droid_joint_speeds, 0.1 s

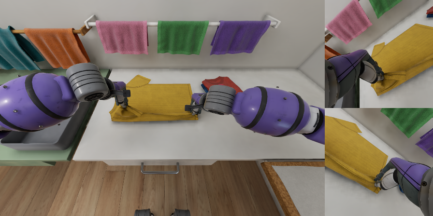R joints 86 51 -79 122 31 -77 74, 489 -144 853, -1 -1 -100, 100 0 -1, 0, tips 16 43 124, 22 55 127, 3 45 123, -12 47 122. L joints 82 52 -63 127 38 -86 66, 487 159 915, 0 1 -100, -100 -1 0, 0, tips 16 -39 125, 22 -50 126, 8 -49 124, -12 -47 122. Torso joints 416. Base. Head 0 52. Camera 167 0 1290, 62 0 -78, 0 -100 0

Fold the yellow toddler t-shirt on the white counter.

[0.01, -0.02, 0.01, -0.04, 0.01, 0.01, -0.02, 1.00, 0.000, 0.000, 0.000, 0.000, 0.000, 0.000, 0.000, 0.000, 0.000, 0.000, 0.000, 0.000, 0.02, -0.01, 0.01, -0.10, 0.05, 0.11, -0.14, 1.00, 0.000, 0.000, 0.000, 0.000, 0.000, 0.000, 0.000, 0.000, 0.000, 0.000, 0.000, 0.000, 0.000, 0.000, 0.000, 0.00, 0.00, 0.00]
